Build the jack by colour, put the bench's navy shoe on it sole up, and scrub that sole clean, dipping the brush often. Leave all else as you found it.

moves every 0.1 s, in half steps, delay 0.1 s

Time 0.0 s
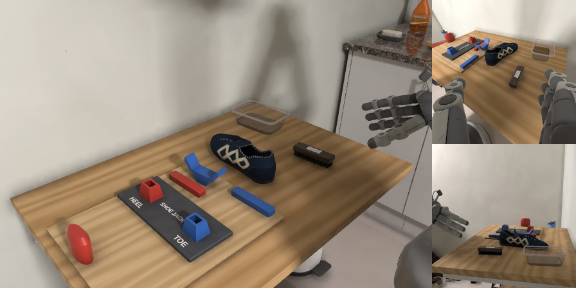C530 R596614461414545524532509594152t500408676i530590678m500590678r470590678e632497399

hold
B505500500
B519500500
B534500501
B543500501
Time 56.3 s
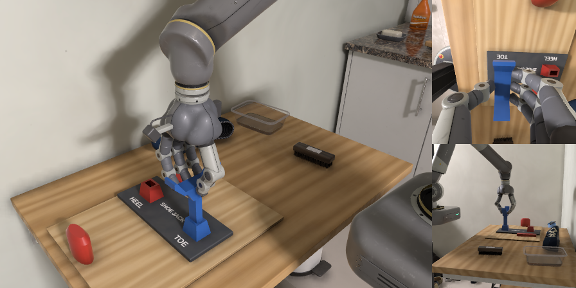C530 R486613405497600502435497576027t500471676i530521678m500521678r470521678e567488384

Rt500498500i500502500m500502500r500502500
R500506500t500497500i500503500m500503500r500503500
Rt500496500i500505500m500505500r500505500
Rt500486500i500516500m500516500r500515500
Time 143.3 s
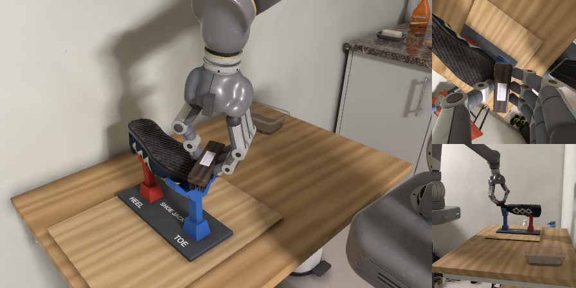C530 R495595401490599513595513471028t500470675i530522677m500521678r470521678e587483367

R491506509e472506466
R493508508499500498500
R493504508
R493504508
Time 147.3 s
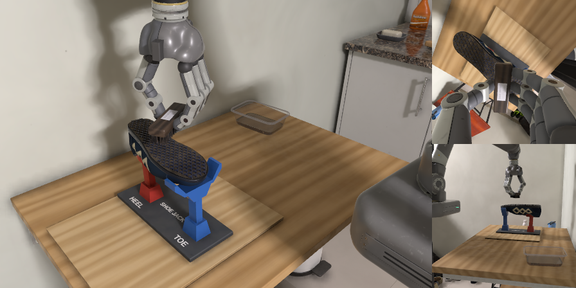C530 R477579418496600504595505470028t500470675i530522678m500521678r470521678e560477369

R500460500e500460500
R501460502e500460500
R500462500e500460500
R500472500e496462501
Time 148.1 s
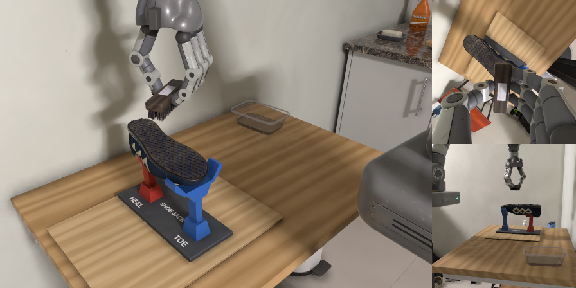C530 R477569418496600504595505470028t500470675i530522678m500521678r470521678e559465369

hold
R517504483499496498500e513496488
R533508461499494498500e528490477
R548512443499492498500e545484480
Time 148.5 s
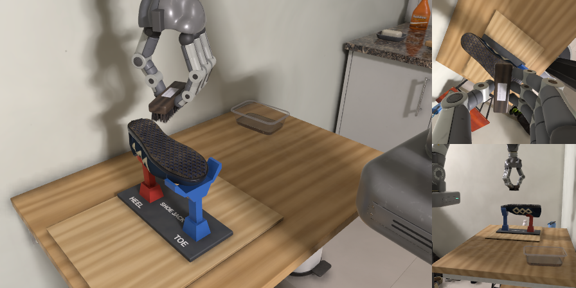C530 R480570414497600504596504473028t500470675i530522678m500521678r470521678e562464366

R556514434498492497500e558480498
R558518433496492495500e563480511
R557516436496492495500
R547514446498492497500
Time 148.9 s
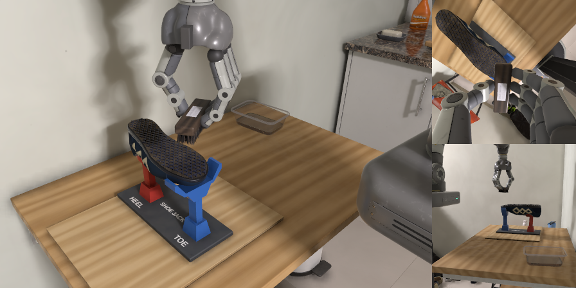C530 R493574399499600502598501479028t500470675i530522678m500521678r470521678e576460368

R533510461498494497500
R517504480
hold
R502500499
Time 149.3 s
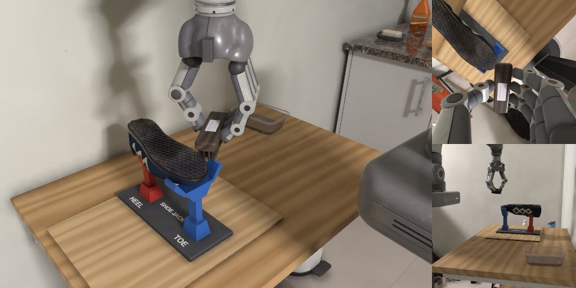C530 R497575394500600501598500481028t500470675i530522678m500521678r470521678e581459369

hold
hold
B491500500
B478500500
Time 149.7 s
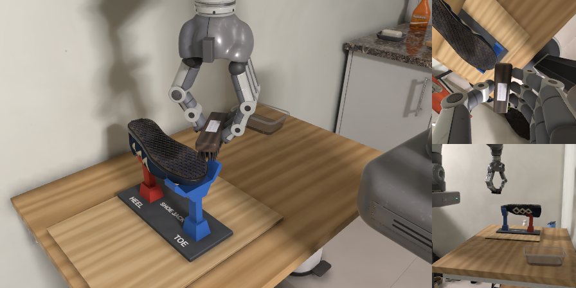C530 R498575393501600500598499481028t500470675i530522678m500521678r470521678e581459368

B468500499
B469500499
B480500499
hold
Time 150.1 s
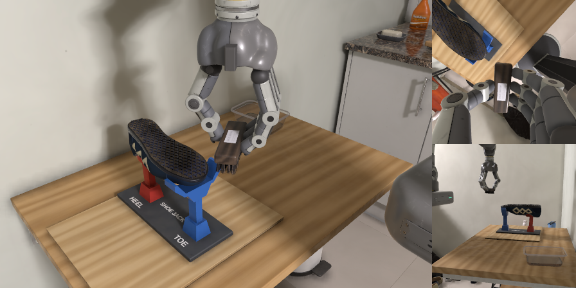C530 R506575382500600501598500481028t500470675i530522678m500521678r470521678e589459359

hold
hold
hold
hold
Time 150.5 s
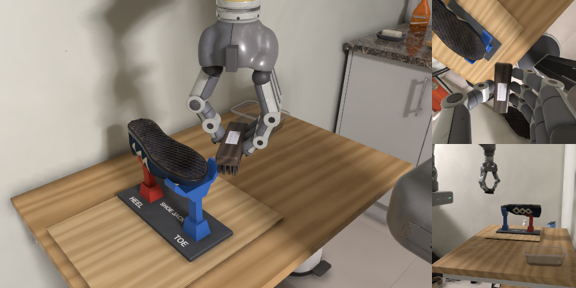C530 R505575383500600501598500481028t500470675i530522678m500521678r470521678e588459359

hold
hold
hold
R515498521503494500500
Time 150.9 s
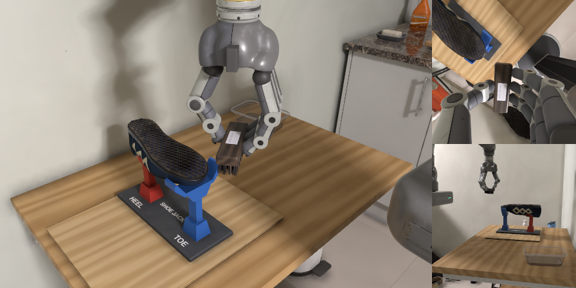C530 R505575383500600501598500481028t500470675i530522678m500521678r470521678e588459359

R529496546507488502500
R543494565508484504500
R552496578510480503500
R554500584512478503500e562500554
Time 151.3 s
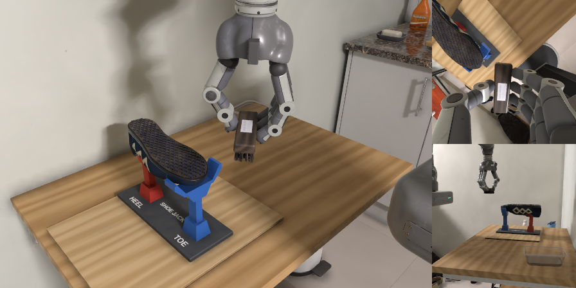C530 R514574397498600506600503493028t500470675i530522678m500521678r470521678e598458366

R555504589512478503500
R554508592512478503500
R553512593512478503500
R548518589512478503500
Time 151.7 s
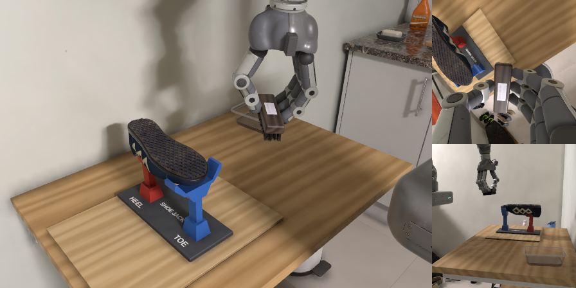C530 R526576417493599514599506511028t500470675i530522678m500521678r470521678e611459377

R546522590512478503500
R543526593512478503500
R538528593512480503500e495500506
R529526588512482503500e485500511
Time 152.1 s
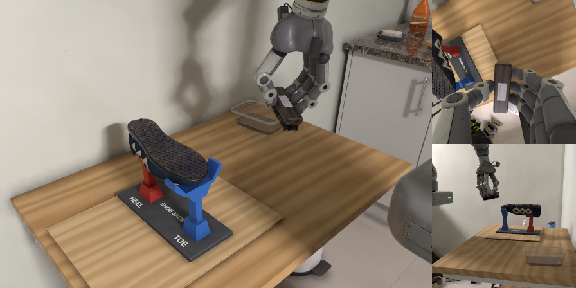C530 R535582437487597520596507527028t500470675i530522678m500521678r470521678e615460381

R520522582511484502500e500508534
R515522585511484502500e512518558
R512524598511484505500
R505524602511484505500
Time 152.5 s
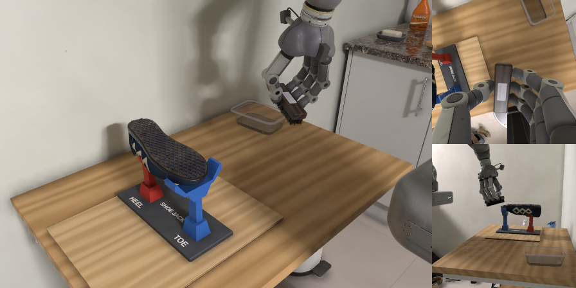C530 R539588456482595525591507540028t500470675i530522678m500521678r470521678e617464393

R501524603510484503500
R497524604510484503500e515542581
R495522605510486503500e513546579
R492522605510486503500e510548575
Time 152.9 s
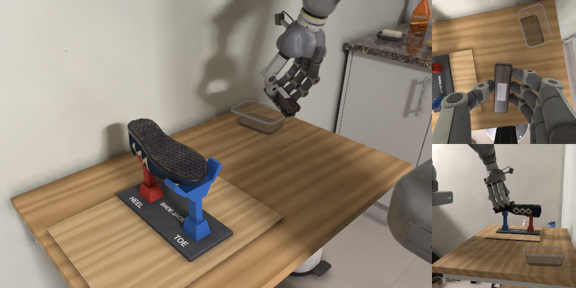C530 R539593479477593527586506551028t500470675i530522678m500521678r470521678e621473412

R489522604511486502500e509552570
R489522604512486503500
R489520604511486505500
R492518605508486504500
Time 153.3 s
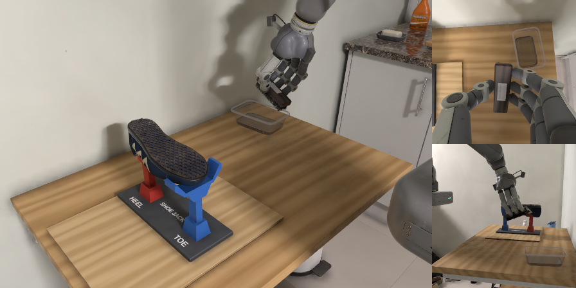C530 R536599501472591530579504561028t500470675i530522678m500521678r470521678e623486427

R492520605510486503500
R492522605510486503500e505572558
R491520606511486505500e505578558
R492524600511488505500e499578553
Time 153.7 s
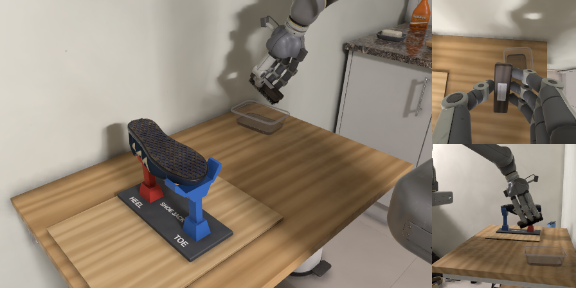C530 R534604524466589532571502570028t500470675i530522678m500521678r470521678e624502441

R492532590510488503500
R494538566507492502500
R497540537504496502500
R498530514
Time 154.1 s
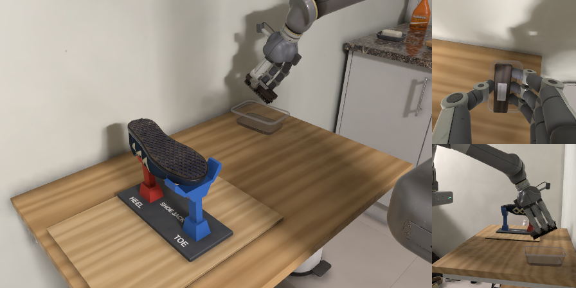C530 R533613538463587532566501575028t500470675i530522678m500521678r470521678e623517449

R498512504
hold
hold
hold
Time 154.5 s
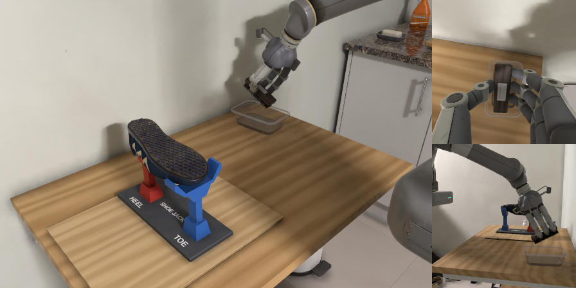C530 R533615538463587533566500575028t500470675i530522678m500521678r470521678e622518449

hold
hold
Re489486495
Re474472492
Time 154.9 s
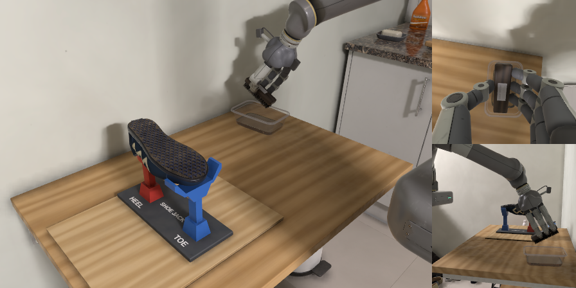C530 R533615539462587533566500575028t500470675i530522678m500521678r470521678e621516449

R499500498e469468491
Re469470491
Re469474491
Re469476491
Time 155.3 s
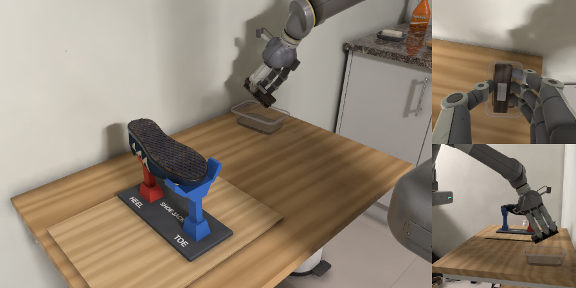C530 R533615539462587533566500575028t500470675i530522678m500521678r470521678e614510447

Re469478491
Re467478489
Re470482490
Re471482491
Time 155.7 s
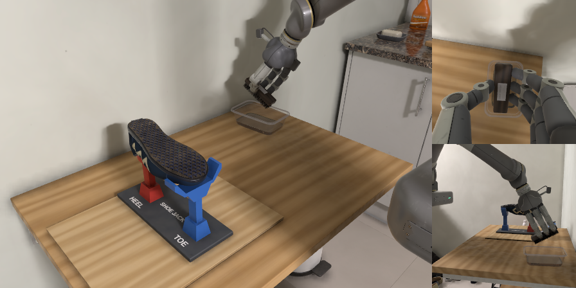C530 R533615539462586533566500575028t500470675i530522678m500521678r470521678e608506445

Re471484491
Re471486491
Re470486490
Re469488491
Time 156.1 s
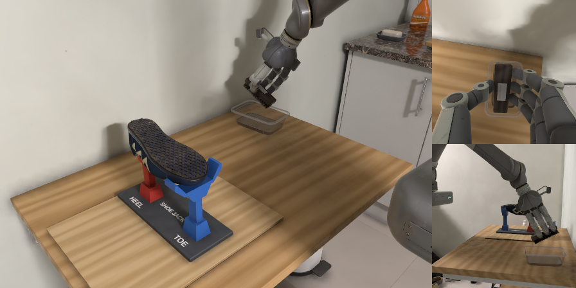C530 R533615539462587533566500575028t500470675i530522678m500521678r470521678e601502443

Rm500485495r500487496e469488491
Re470490490
Re474492492
hold
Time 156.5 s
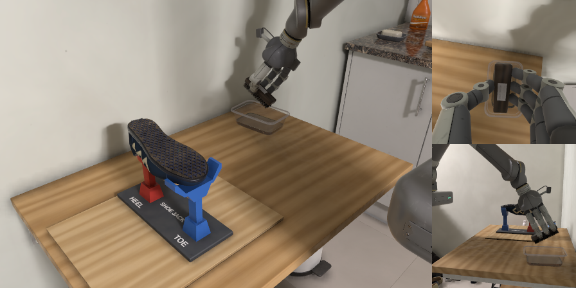C530 R533615539463587533566500575028t500470675i530522678m500521678r470521678e595501441

hold
hold
R502522499
R500546500
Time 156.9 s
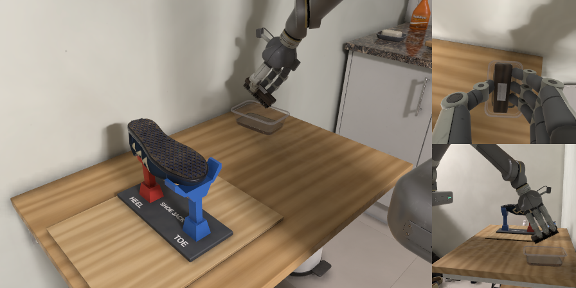C530 R533616538463587533566500575028t500470675i530522678m500521678r470521678e595501442

R500564500
R500568500
R502560499
R500544500
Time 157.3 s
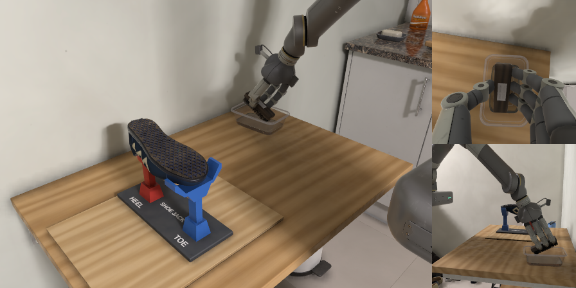C530 R533631538463587533566500575028t500470675i530522678m500521678r470521678e594509446

R500522500
hold
hold
hold
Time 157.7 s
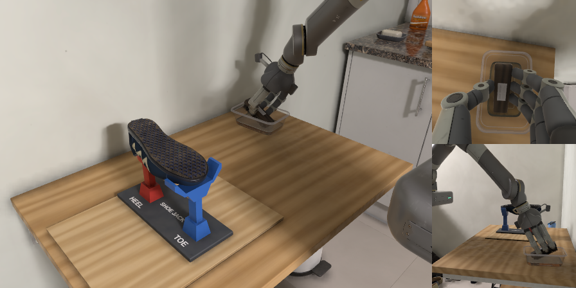C530 R533633538463587533566500575028t500470675i530522678m500521678r470521678e594511447

R500500500
R500486500
R500460500
R497432492500502500500
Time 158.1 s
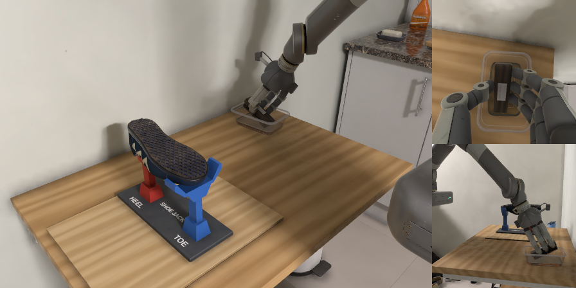C530 R533630539463586533566500575028t500470675i530522678m500521678r470521678e594509446

R493414478497504500500
R484416455494510499500
R474432427492514496500
R468448409489518495500
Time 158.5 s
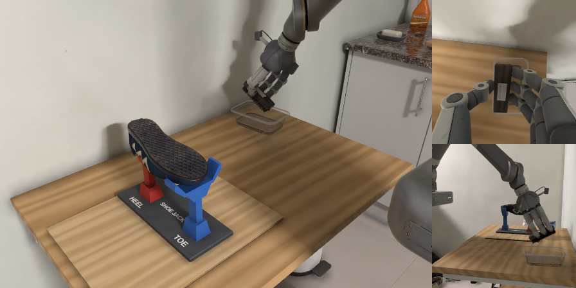C530 R530613529466588533572502570028t500470675i530522678m500521678r470521678e589493435

R465456402489520495500
R467462400489520495500
R465464402489520495500
R464468400486520495500
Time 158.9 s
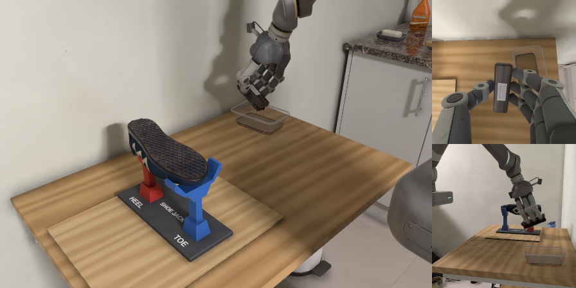C530 R523604508473591531581505558028t500470675i530522678m500521678r470521678e579480417

R465470397486520495500
R466472399488520494500
R466472399489520495500
R465472397489520495500e486474433
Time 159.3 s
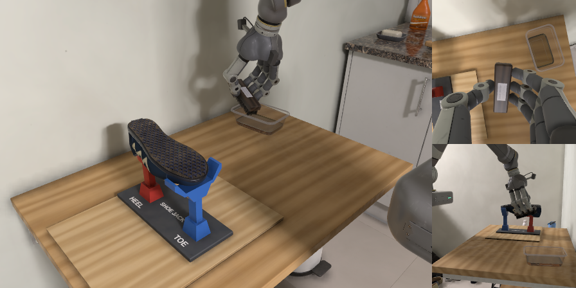C530 R516597485479594527590507544028t500470675i530522678m500521678r470521678e572472400

R465474397488520494500
R465476397486520495500
R465476397486520495500
R465476397488522494500
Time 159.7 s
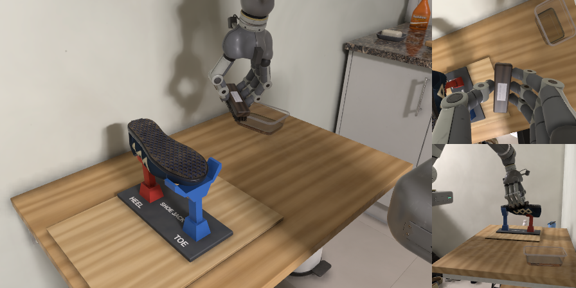C530 R508591463486597522595507529028t500470675i530522678m500521678r470521678e571467387

R466478399489522495500
R465480397488520497500
R465480397486520495500
R465480397488520494500
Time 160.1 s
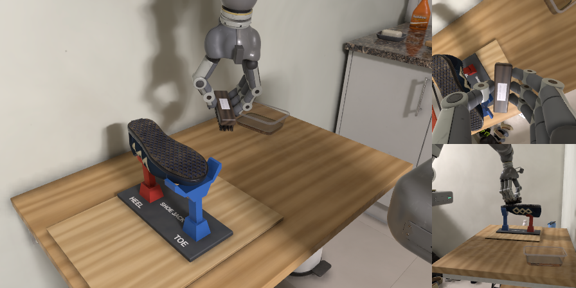C530 R501587440492598515599506512028t500470675i530522678m500521678r470521678e571465378

R465482397489520495500
R465486397488520497500
R465488397488522497500
R464492400488520497500
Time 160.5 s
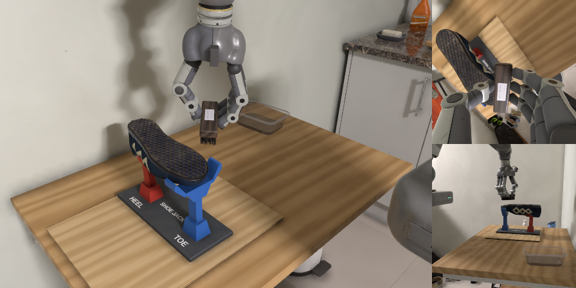C530 R493583417497600508600504496028t500470675i530522678m500521678r470521678e570464372

R465496402489520495500
R472500414489518495500
R479500434492512499500
R486500461494508499500
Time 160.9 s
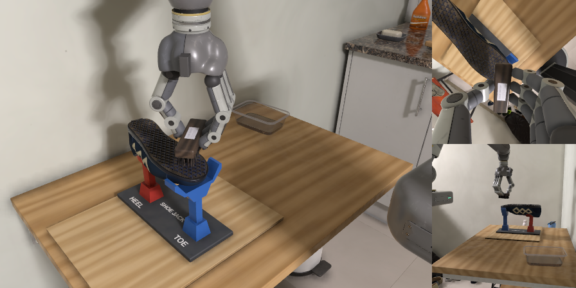C530 R487583399500600502599501483028t500470675i530522678m500521678r470521678e568465368

R495500484
hold
hold
hold
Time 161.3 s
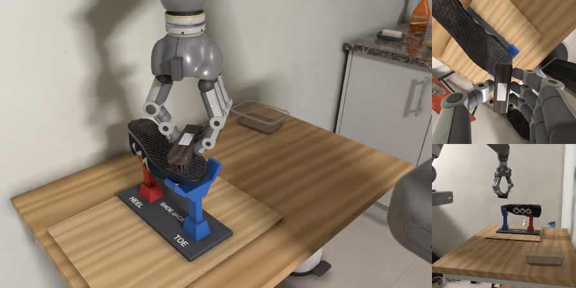C530 R486583396500600500598500481028t500470675i530522678m500521678r470521678e567465368

hold
R517508503504506505500
R535518504510510510500
R545528504514512512500
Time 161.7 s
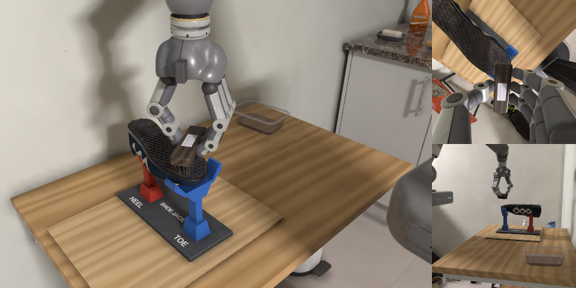C530 R490585397497600504597504477028t500470675i530522678m500521678r470521678e571463367

R544538503515514511500
R530546500510510507500
R514546499506506505500e487504482
R506534501504502502500e482506479
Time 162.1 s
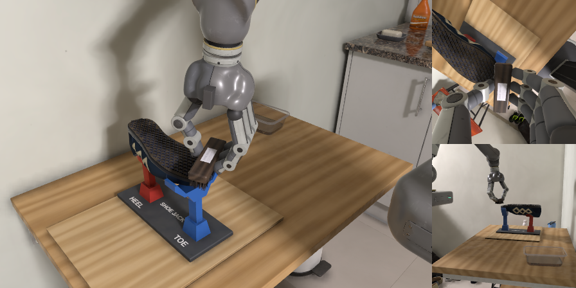C530 R496595398491599512595513470028t500470675i530522678m500521678r470521678e574462364

R498516501e485506486
R473500527
R438492558496500498500
R413490581490500493500
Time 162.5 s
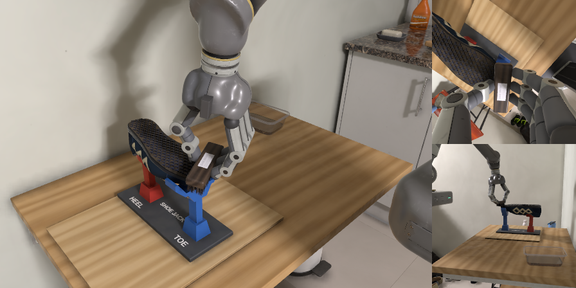C530 R490595403491599512595512470028t500470675i530522678m500521678r470521678e567465363

R408492587485500489500
R412496586487500492500
R422498579
R477494527497500500500
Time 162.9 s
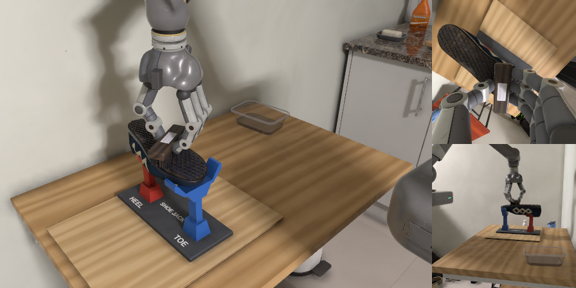C530 R472593421497600504595504470028t500470675i530522678m500521678r470521678e548476373

R542490459
R581492421506500505500
R589500415515500511500
R574512429515500511500
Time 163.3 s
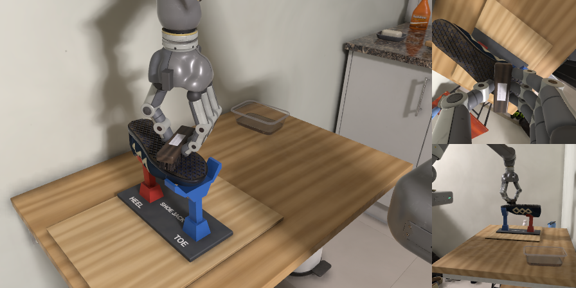C530 R485592408493599508595509470028t500470675i530522678m500521678r470521678e562467366

R554516448508500504500
R540516463504500499500
R534516468
R535516467500500500500
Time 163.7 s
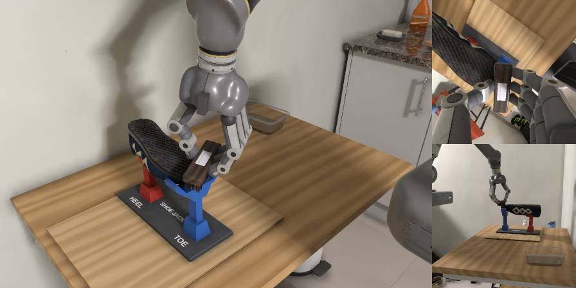C530 R495596398491599513595513470028t500470675i530522678m500521678r470521678e572463362

R510508493500500500500e499500488
R458494541
R417486576494500495500
R407488590485500489500
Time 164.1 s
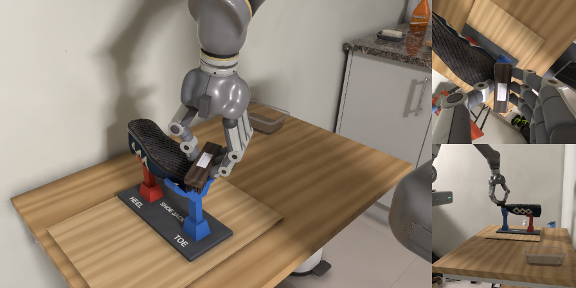C530 R489595404492599512595511470028t500470675i530522678m500521678r470521678e565466362

R408494592485500489500
R410498590491500494500
R437496563
R505492496497500500500
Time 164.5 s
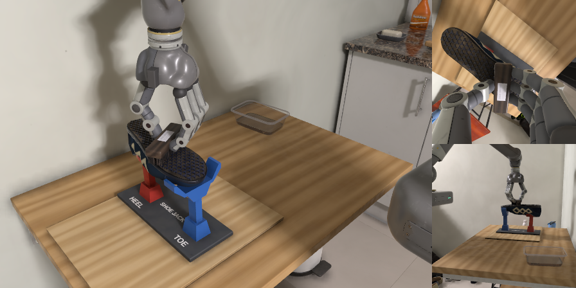C530 R471593421498600504595503470028t500470675i530522678m500521678r470521678e547477371

R564490438501500502500
R587496416511500509500
R589510418517500513500
R587526416513500508500
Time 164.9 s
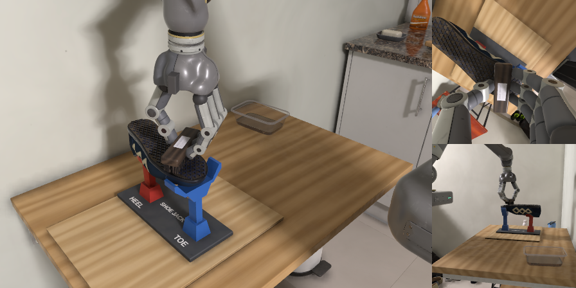C530 R487593406492599510595510470028t500470675i530522678m500521678r470521678e564466363

R576530427508500504500
R515512487
R446492552498500497500i500489496r500486495
R409488586489500491500
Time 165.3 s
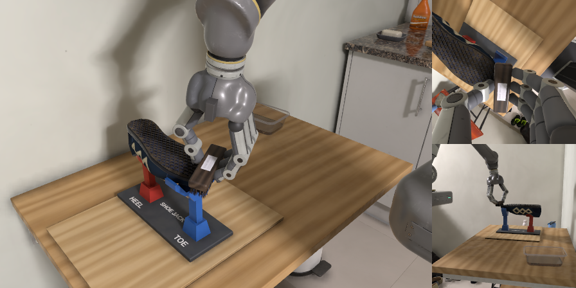C530 R491595402490599513595513471028t500470675i530522678m500521678r470521678e568465361

R406492591482500486500
R410496590486500491500
R415498587
R471494531497500500500
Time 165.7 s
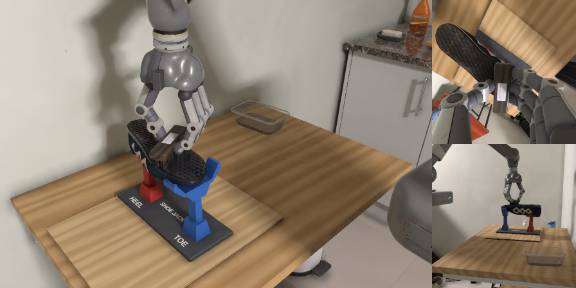C530 R472593420497600504595504470028t500470675i530522678m500521678r470520678e547477370

R540490463497500500500
R579494422506500505500
R587502416515500511500
R587518416515500511500
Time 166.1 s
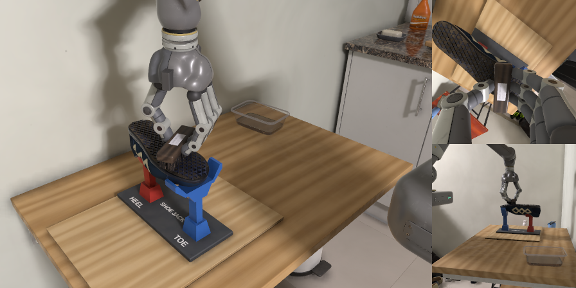C530 R485592408494599508595509470028t500470675i530522678m500521678r470520678e561468363

R589530418512500506500
R549524455
R477502522
R423492574492500493500
